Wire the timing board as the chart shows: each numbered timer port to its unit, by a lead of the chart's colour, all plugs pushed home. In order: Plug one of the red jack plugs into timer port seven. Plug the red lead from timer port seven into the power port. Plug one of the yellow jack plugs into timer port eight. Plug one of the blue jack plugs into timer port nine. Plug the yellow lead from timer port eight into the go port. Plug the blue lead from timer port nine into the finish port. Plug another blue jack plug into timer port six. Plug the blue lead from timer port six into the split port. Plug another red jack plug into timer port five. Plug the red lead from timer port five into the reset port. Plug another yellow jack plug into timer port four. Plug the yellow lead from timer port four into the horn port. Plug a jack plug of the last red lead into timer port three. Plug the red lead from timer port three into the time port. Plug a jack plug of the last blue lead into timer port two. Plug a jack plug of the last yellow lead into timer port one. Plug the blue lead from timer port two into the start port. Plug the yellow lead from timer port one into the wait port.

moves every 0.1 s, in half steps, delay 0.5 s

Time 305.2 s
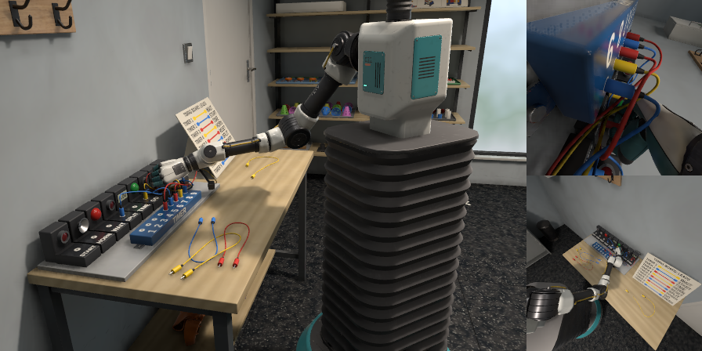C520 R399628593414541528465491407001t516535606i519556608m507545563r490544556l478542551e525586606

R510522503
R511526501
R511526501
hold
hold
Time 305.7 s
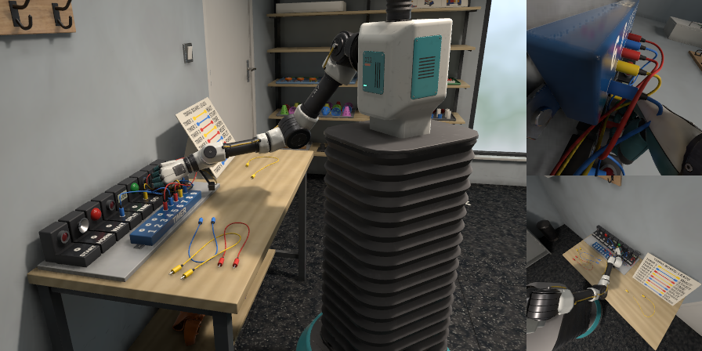C520 R399629593413541528465491407000t516535606i519556608m507545563r490544556l478542551e525586606

hold
hold
R511516501
R512516503
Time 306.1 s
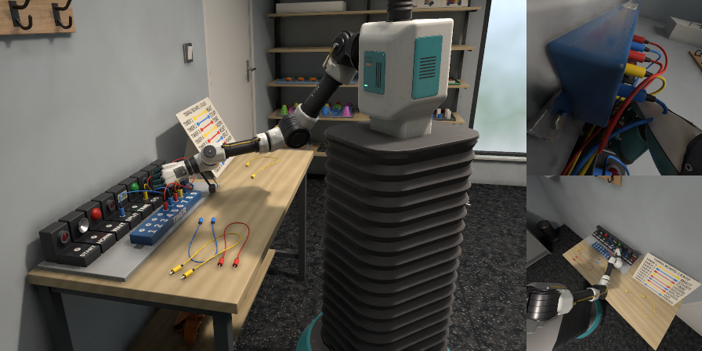C520 R399631593413541528465491407000t515536606i518557608m507545563r490544556l478542551e525586606

hold
R510518503
R508518501
R509518498
R510520497
R513520497
R514522499
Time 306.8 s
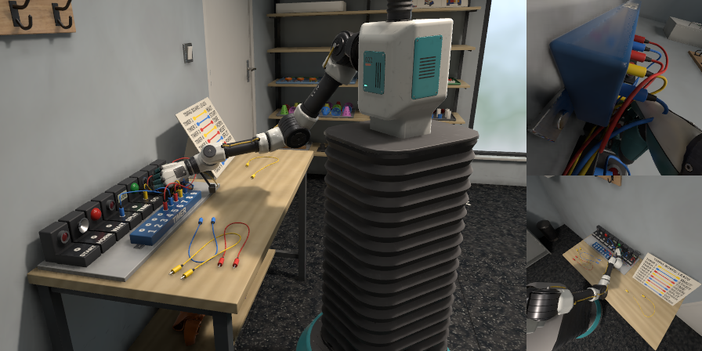C520 R399631593413541528465490407000t515536606i518557608m507545563r490544556l478542551e525586606

R513522500
R511522501
hold
hold
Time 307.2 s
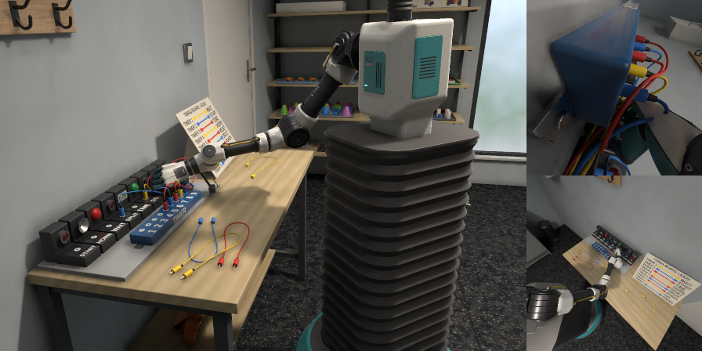C520 R399631593413541528465490407000t514536606i518557608m507545563r490544556l478542551e525586606

R510514500502500499500
R507508500500500500500
R504502499
R503496498i505479485
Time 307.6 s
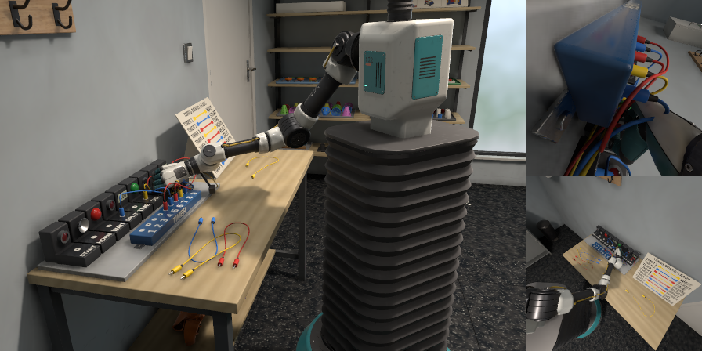C520 R399631593413541528465490407000t514536606i518557608m507545563r490544556l478542551e524586606

R503496498t505515491i503485490m500499503r500499501l500499501
Rt504503497i501498496m500498507r500498505l501498503
Rt503494500i499508499m500500508r500498506l501498507
Rt502492501i498509500m500499508l500499504
Rt501492502i498509501
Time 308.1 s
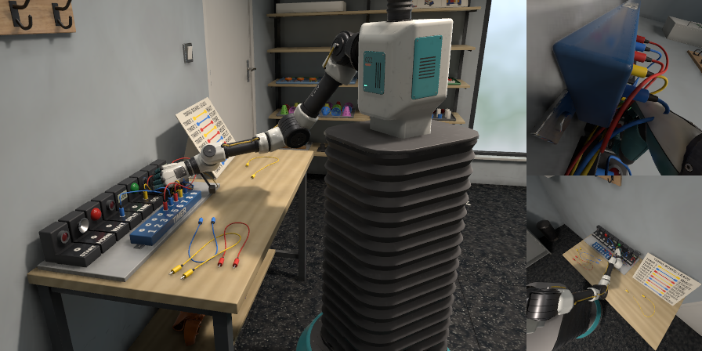C520 R399631593413541528465489407000t514536606i518557608m507545563r490544556l478542551e525586606

Rt500496501i499506501m500500502r500500502l500500502
Rt500499500m500500501
R503492498t500501499r500500502
R508488497r500500502l501500501
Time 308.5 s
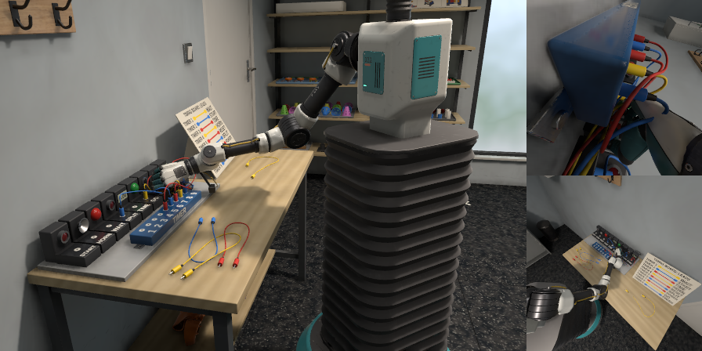C520 R399631593413541528465490407004t517533605i518561607m507544570r490541561l479540556e525586606

R512480496
R520464493r500499501l500500501
R524452492i500499500r500499501
R524454492i500498500
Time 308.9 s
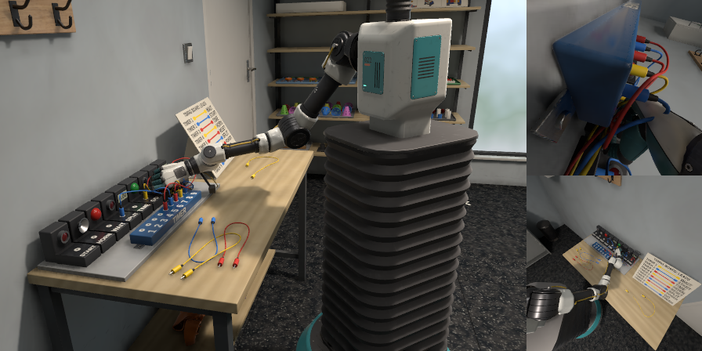C520 R399631593413541528465490407013t518527607i517568608m507544573r490541563l478539558e525586606

R518462494
R510478497
R506490498i500499500
hold
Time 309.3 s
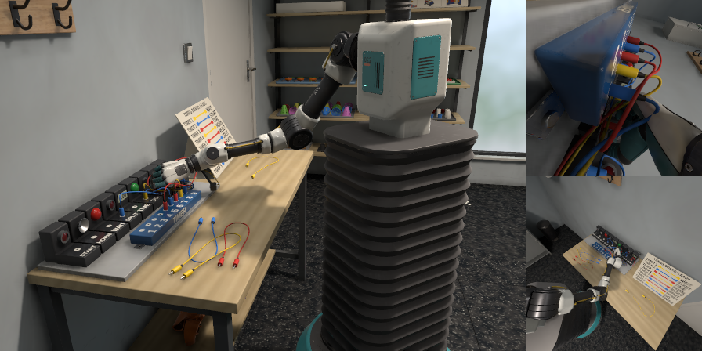C520 R401626592413541528465490407012t518528606i517568608m507543574r490541565l479539559e530588608

hold
hold
R502496499
R502494499
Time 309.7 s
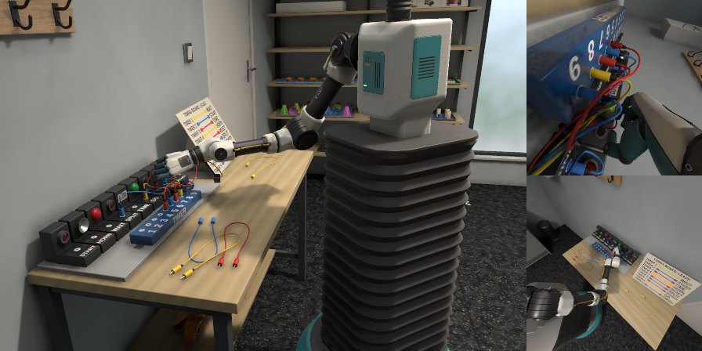C520 R404620591413541528465490407012t518528606i517566608m507543574r490540566l478539559e532589610

R504488499497502500500
R507484500494504495500
R510482500488506491500
R513482500483510485500
R517484502478514481500
R518488501475518481500
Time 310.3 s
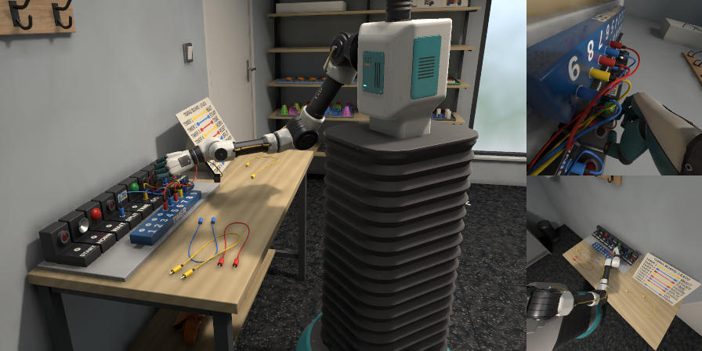C520 R404620591413541528465490407011t518528606i517566608m507543574r490540566l478539559e532589610

R518492501474518479500
R518494501476516478500
R517492502476516478500
R517492502473518478500
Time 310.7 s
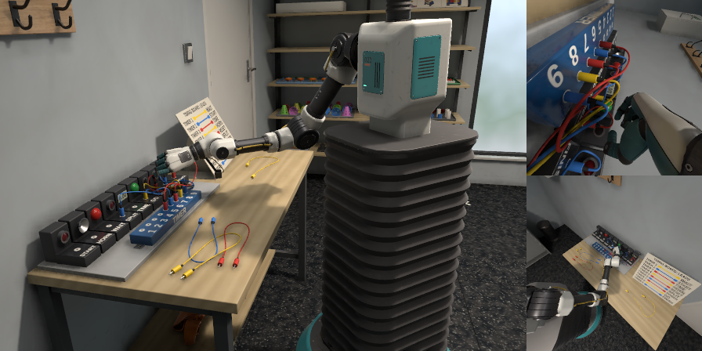C520 R406618591418549528460485410011t518528606i517566608m507543574r490540566l478539559e533589611

R518492504473518478500
R520494503474516479500
R517494502476516478500
R517494502476516478500
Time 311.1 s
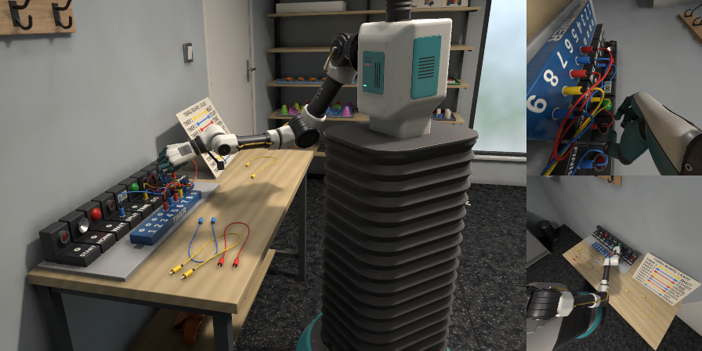C520 R411617592432568527444475421011t518528606i517566608m507543574r490540566l478539559e534588614

R518494504474516479500
R518494504474518479500
R518494504475518477500
R518494504475516477500
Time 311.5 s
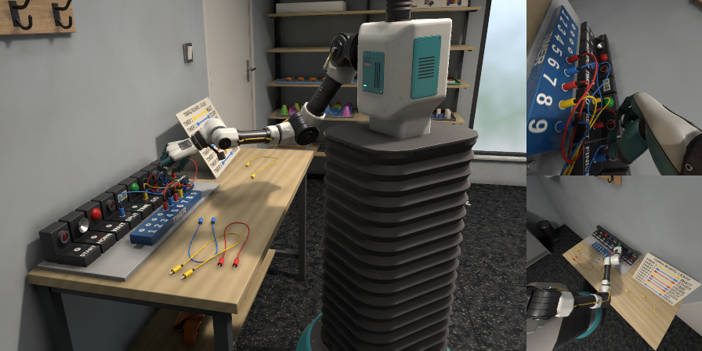C520 R414617592445581520432471433011t518528606i517566608m507543574r490540566l478539559e534586617

R516496505474516479500
R516496505474518479500
R518496504474516479500
R519496505476516478500
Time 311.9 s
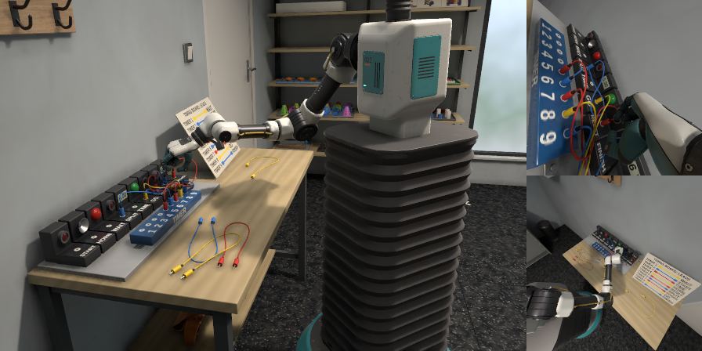C520 R419617593463593508418472450011t518528606i517566608m507543574r490540566l478539559e533583622

R518496507475516477500
R518496504473516478500
R518496504474518479500
R516496505477516480500
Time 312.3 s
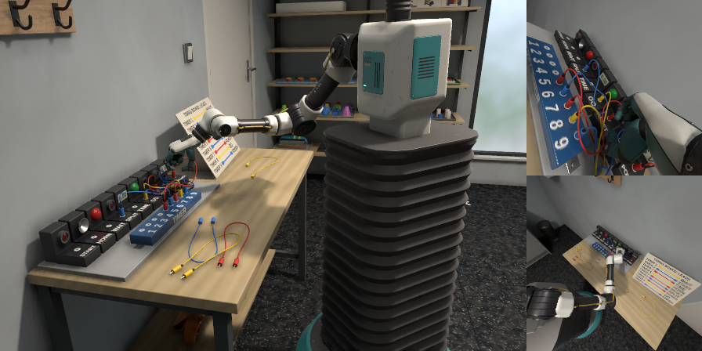C520 R423617594479597493409478466011t518528606i517566608m507543574r490540566l478539559e532579627

R515496503478514481500
R512498503482510486500
R510498503488508491500
R506496501494504495500
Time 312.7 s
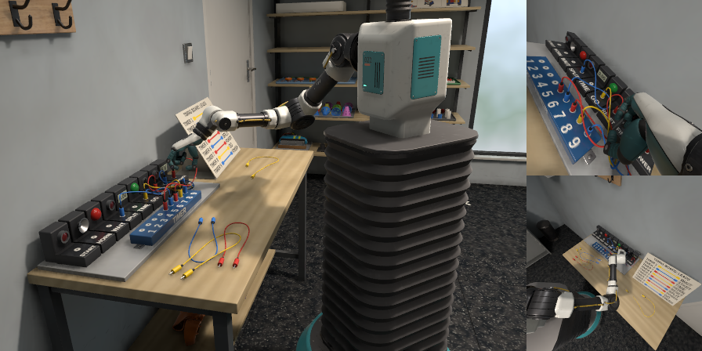C520 R427617594493597475403488481011t518528606i517566608m507543574r490540566l478539559e532574633

hold
hold
hold
hold
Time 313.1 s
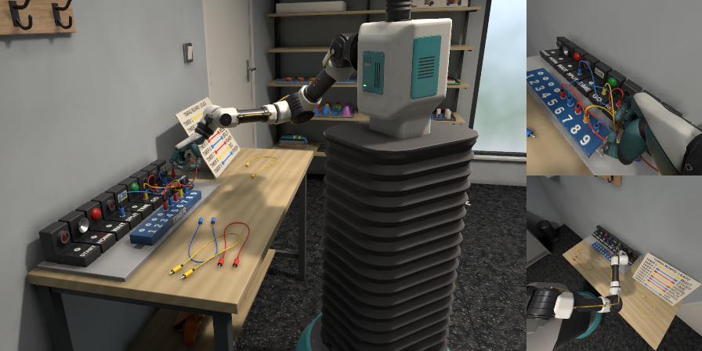C520 R430617595502592462400498491011t518528606i517566608m507543574r490540566l478539559e532571636

hold
R502498499
hold
R502498499
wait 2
B499500499
B494500491
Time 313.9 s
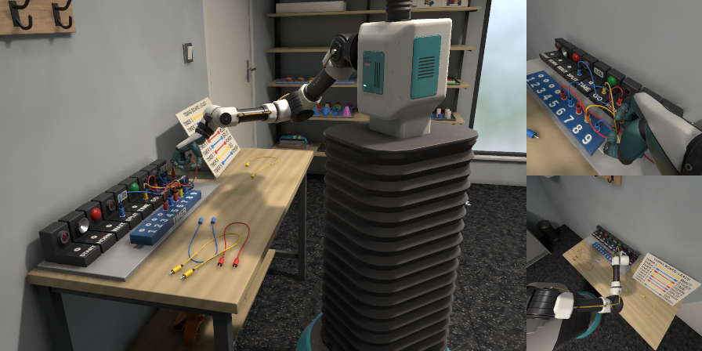C520 R430617595503592460400499492011t518528606i517566608m507543574r490540566l478539559e532570637

B485500476
B475501459
B467501446
B462501438
B459502434
B461502436
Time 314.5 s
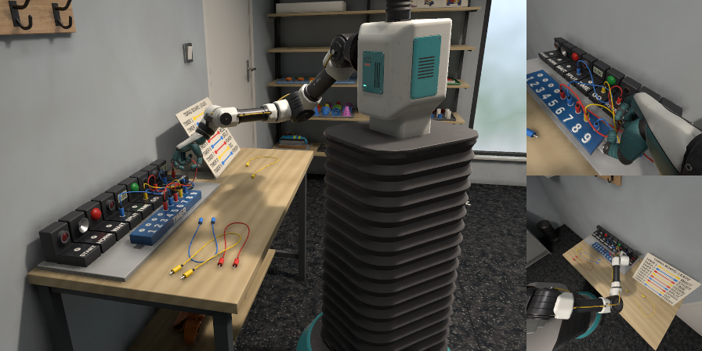C520 R431617597502592460400500493011t518528606i517566608m507543574r490540566l478539559e534571638

B465502442
B472501454
B482501470
B492500486
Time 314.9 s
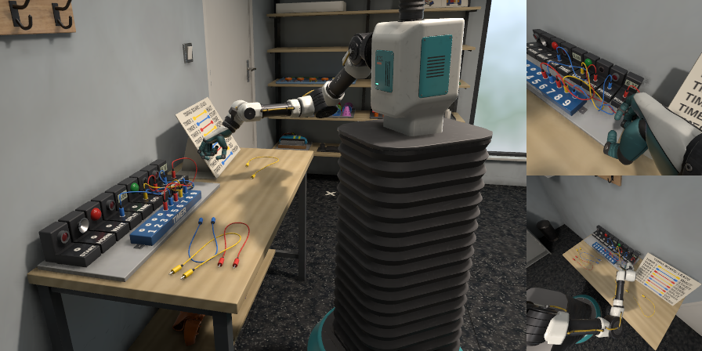C520 R458617630495592460401499511011t518528606i517566608m507543574r490540566l478539559e570570654

hold
hold
hold
hold
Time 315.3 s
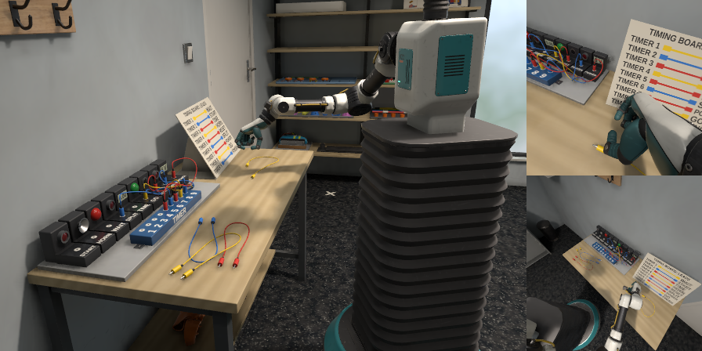C520 R484616653489591461403499525011t518528606i517566608m507543574r490540566l478539559e593571659

hold
hold
hold
hold
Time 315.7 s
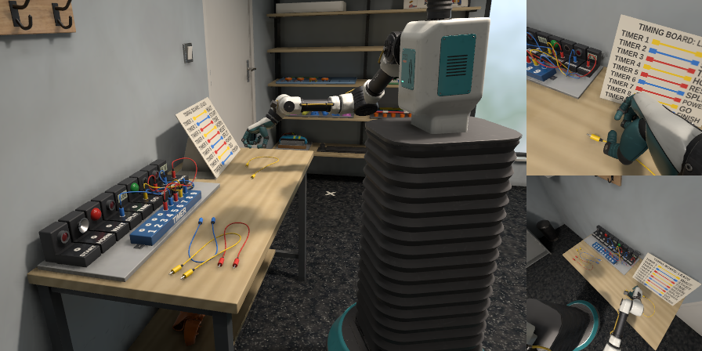C520 R487617656489592461404500528011t518528606i517566608m507543574r490540566l478539559e598571660

R500506497
R500516497
R499530496
R499540496
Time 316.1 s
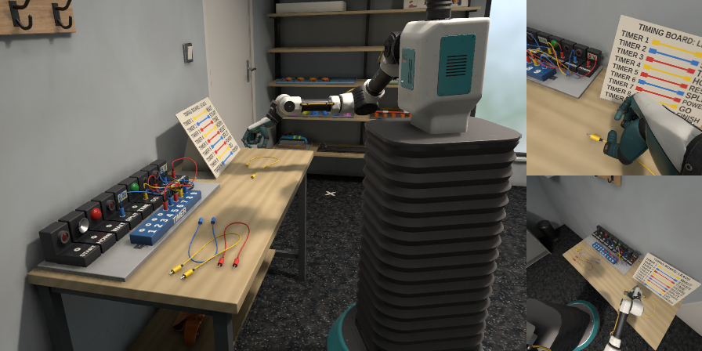C520 R488617656488592461404499527011t518528606i517566608m507543574r490540566l478539559e598571660

R499542496
R500540497502500499500
R500530497
R500516497
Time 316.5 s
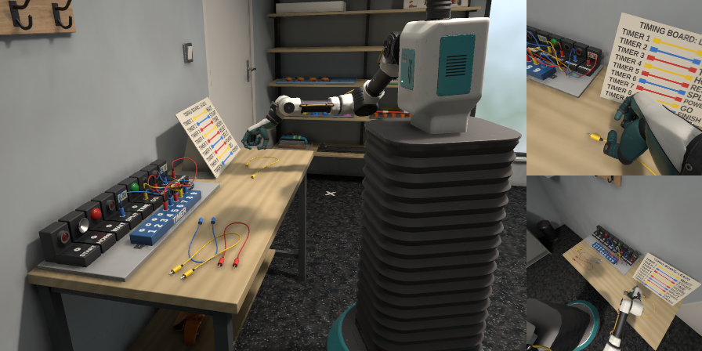C520 R488620656489592461404499527011t518528606i517566608m507543574r490540566l478539559e597573658

R502504499
hold
hold
R501504492
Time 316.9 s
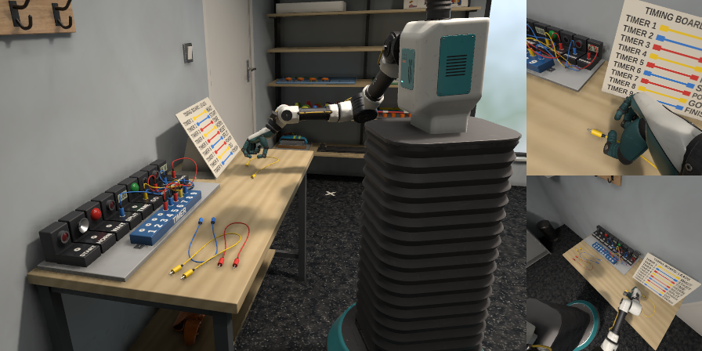C520 R487629656489592462404500527011t518528606i517566608m507543574r490540566l478539559e595578652

R499516486498500501500
R496530475496500501500
R495538471496498501500
R495540474
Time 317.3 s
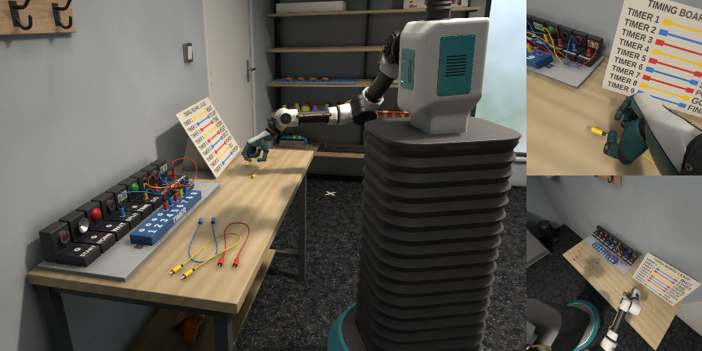C520 R487631656489592462404500527011t518528606i517566608m507543574r490540566l478539559e595578652

R497538482
R500532490
R501522494
R502512499
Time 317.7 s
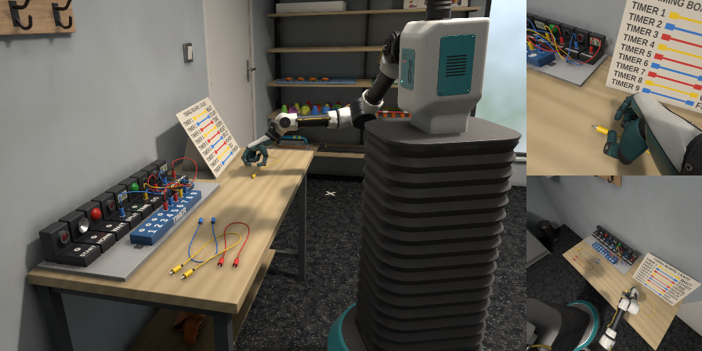C520 R486637651489591459404500527011t518528606i517566608m507543574r490540566l478539559e594582647

R502506499
hold
hold
Rt500504500i501495500
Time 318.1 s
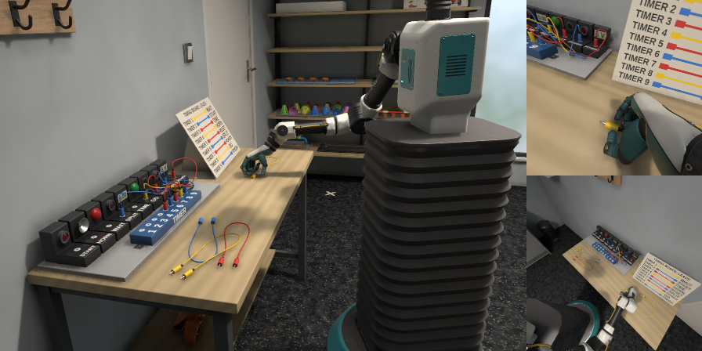C520 R486645649489591459404500526011t518528606i517566608m507543574r490540566l478539559e592585643

hold
hold
Rt499503500i500495500
hold
Ri500496501
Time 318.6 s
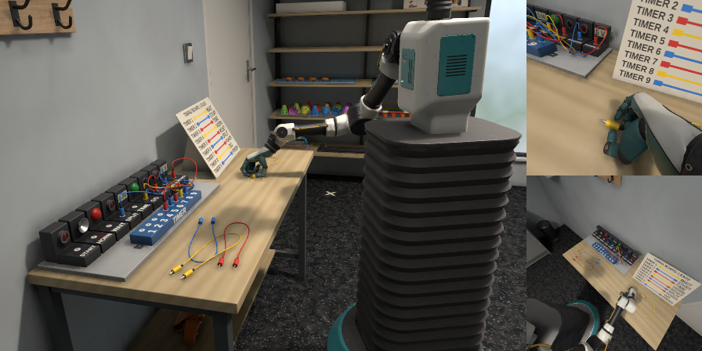C520 R486646649489591459404500526011t518529606i517565607m507543574r490540566l478539559e591585642

Rt500499500i500499500
Rt501502499i501497498m500500498r500500498l501500499
Rt501505497i501495496m500500497r500500497l501500497
Rt501506497i501494497m500500497
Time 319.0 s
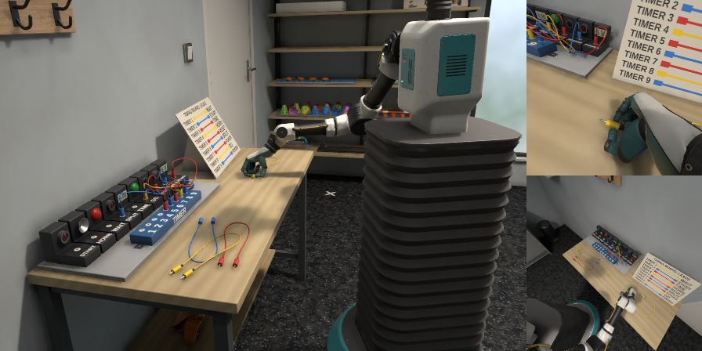C520 R486646649489591459404500527003t518533606i518559607m507543574r490540566l478539559e591585642

Rt500507498i501493498m500500497r500500497l501500497
Rt500504499i501495499m500500497r500500497
Rm500500497l500500498
Rt500506497i501494497m500500497r500500497l500500498
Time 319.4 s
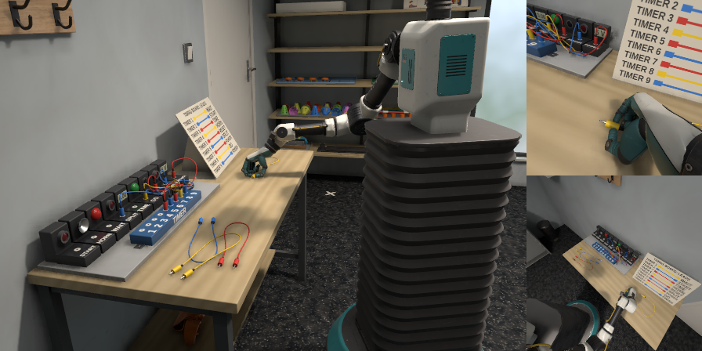C520 R486646649489591459404500527002t518533606i519557607m507543573r490540565l479539559e591585642

Rm500500497l500500498
Rt500508496i501492496m500500497r500501497l500501498
R502490499t502514493i503487492m500501498
R502476499t502517491i504484490m500501498l500501499
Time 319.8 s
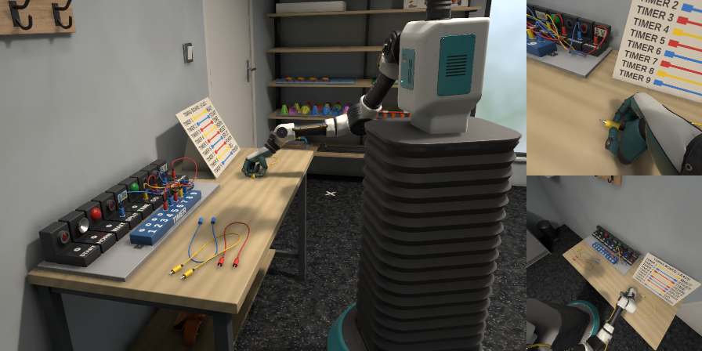C520 R486646649489591459404500527001t518534606i519557607m507543569r490540561l479540555e591585642

R502456499t502516491i503484491m500501498r500501499l500501499
R502440499t501512494i502488494m500501498r500501498l500501498
R502424499t501508496i502492496m500501498
R503416500r499501499
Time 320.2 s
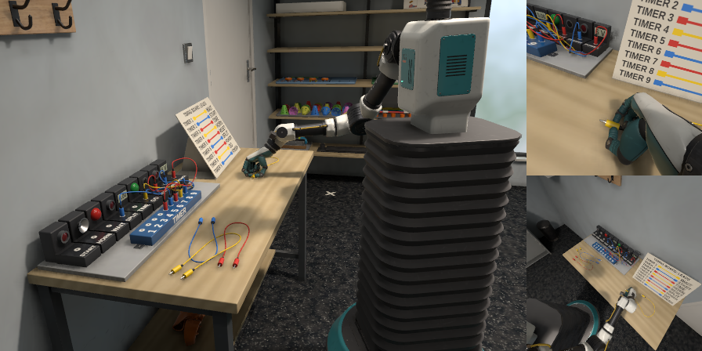C520 R486646649489591459404500527000t518535605i519557607m507544565r490541558l479540553e591585642

R502412503t502509495i497491495r499502499
R502414503t502512494i500489494
R501420502500502500500t502514493i501488493m500500501r500501500
R501432502t502515491i502486491
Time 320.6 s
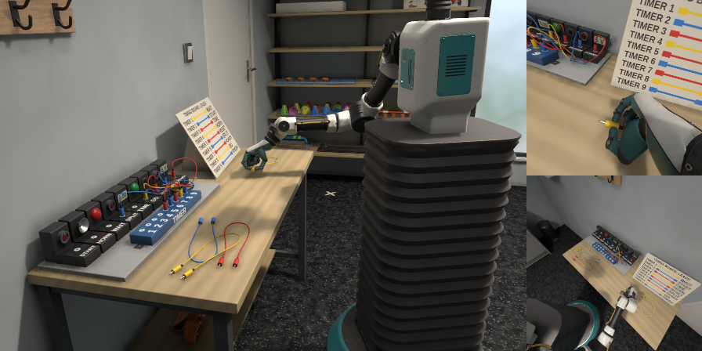C520 R486636649489591459404500527001t518535606i523556608m507545563r490542556l478542551e593583645

R501450502t502511494i498489494
R500468500t503509495i499492495
R500482497i501492496
Rt502509496
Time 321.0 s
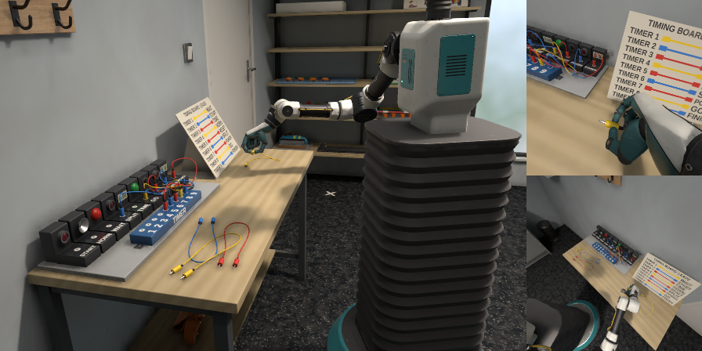C520 R486619650489591460404500527001t518535606i521556608m507545562r490543555l478542551e596576654

hold
hold
hold
B501501503
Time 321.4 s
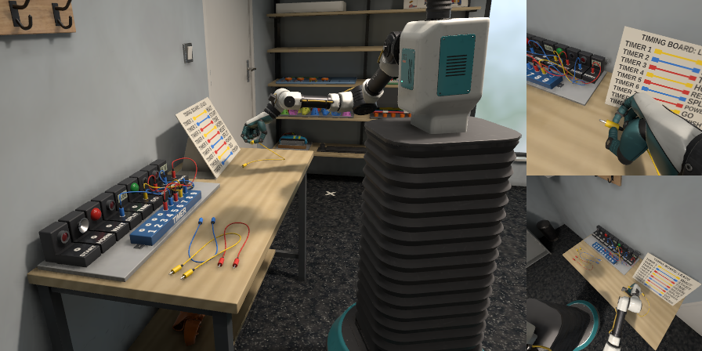C520 R486610651488591460404500528001t518535606i519556608m507545563r490543556l478542551e597570660

B506504512
B512509525
B517514537
B522518547
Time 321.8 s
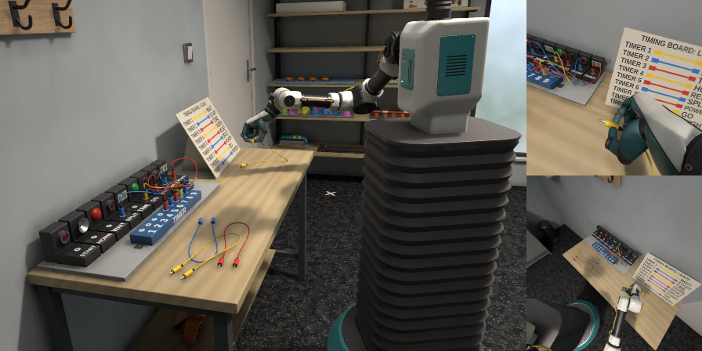C520 R486610651488591460404500528001t519535606i518556608m507545563r490543556l478542551e597570660

B526521557
B529524565
B532527572
B534529576
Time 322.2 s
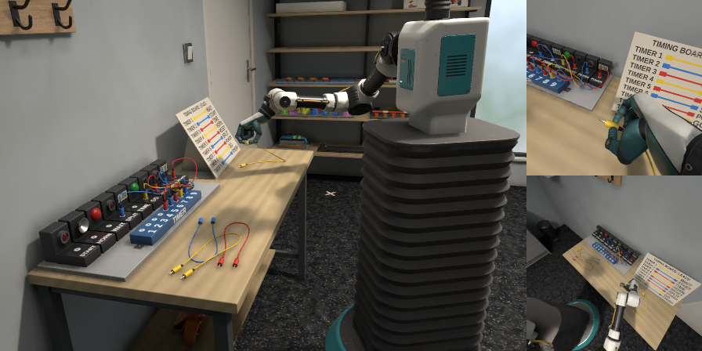C520 R479609641490591459403500523001t519535606i518556608m507545563r490543556l478542551e590570657

B535530578
B535530577
B533528574
B532527572
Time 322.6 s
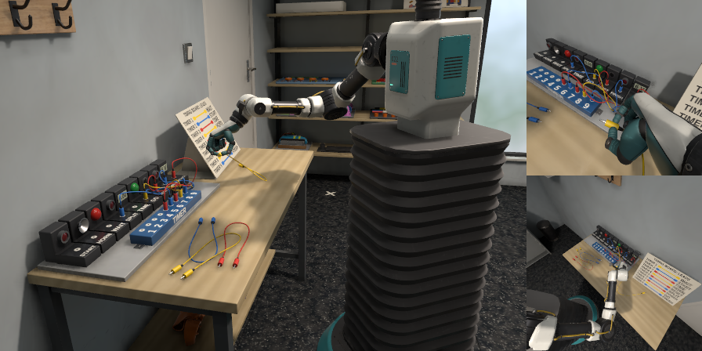C520 R452610597499591458400500502001t519535606i518556608m507545563r490543556l478542551e556570634

B529524565
B525521556
B521517546
Rt501510494i502491494 B516513536
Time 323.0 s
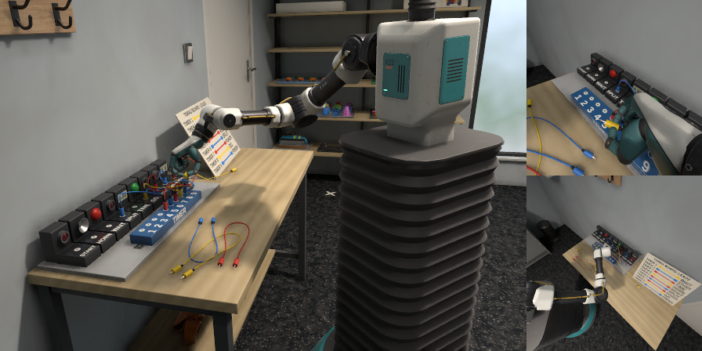C520 R432610542509591459402500479001t519535606i518556608m507545563r490543556l478542551e526570603

Rt500508496i502493496 B511509524
Rt498498503i499501503m500498505r500498505l501498504 B505504511
Rt498501503i499500503m499498511r500497510l501497509
Rt499502502i500500502
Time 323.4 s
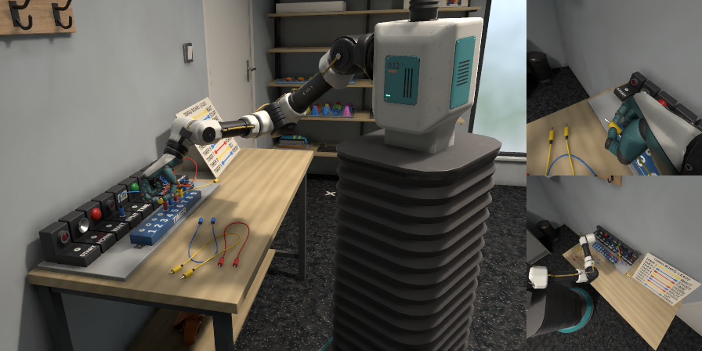C520 R427610499516591461407500463000t519540604i520551605m507545563r490543556l478542551e509569576

Rt500502500
Rt501506496i502493496m500501501r500500501l500501500 B500500500
Rt501511492i502488492m500500497r500500497l500500498
Rt502514491i502486490l501500497
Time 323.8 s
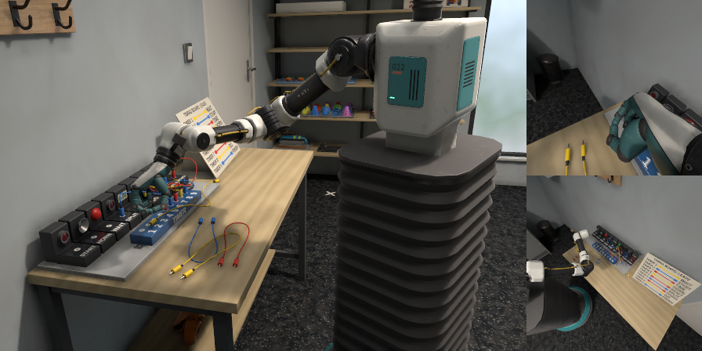C520 R427610488517591462409500458000t518539606i519552608m507543568r490541561l479539555e505569568

Rm500500497r500500497l501501497
Rm500500497r500500497l501501497
Ri503487490m500500497r500500497
Rt503513491m500500497r500500497l500500498
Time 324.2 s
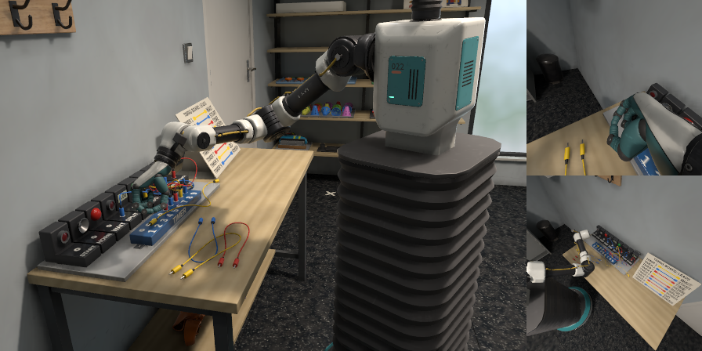C520 R427610488517591462409500459000t518541606i521551608m506544573r490540565l479539559e505570567

Rm500500497r500501497l500500498
Ri503489491m500500497l500500498
Rm500500497r500501498l500501498
Rt502512491i503490492m500501498r500501498
